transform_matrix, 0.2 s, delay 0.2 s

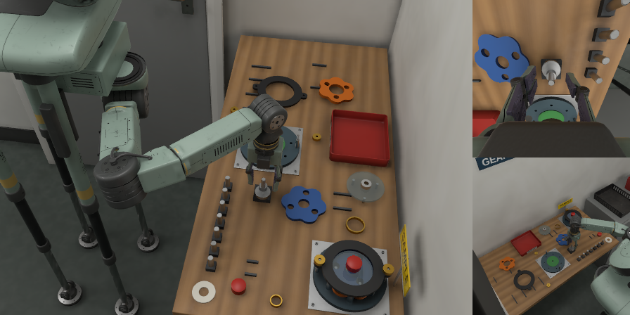R 614 -115 76, 0 0 -100, -100 1 0, 54. Base. Camera 666 -957 1140, -10 65 -76, 99 15 0
matrix: -0.011 -1.000 -0.001 0.614 -1.000 0.011 -0.001 -0.115 0.002 0.001 -1.000 0.076; gripper: 0.054
base: 0.000 0.000 0.000

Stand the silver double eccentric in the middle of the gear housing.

matrix: -0.011 -1.000 0.000 0.614 -1.000 0.011 -0.001 -0.115 0.001 0.000 -1.000 0.053
